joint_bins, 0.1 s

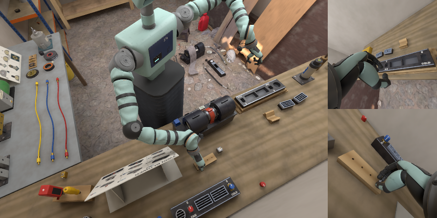R joints 55 49 -79 82 47 -67 112, 544 -268 30, 0 0 -100, 92 -39 0, 9, tips 13 30 103, 19 50 104, 5 52 104. L joints 68 93 -79 116 72 -58 82, 468 382 240, 0 0 -100, -99 -17 0, 9, tips 14 -24 91, 15 -55 91, 5 -37 62. Torso joints 334. Base. Camera 611 -530 992, -40 37 -84, 76 65 -8

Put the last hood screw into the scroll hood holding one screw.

128 128 128 128 128 128 128 76 128 127 128 128 129 129 128 128 128 128 128 128 128 128 128 128 29 128 128 128 128 128 128 128 128 128 128 128 128 128
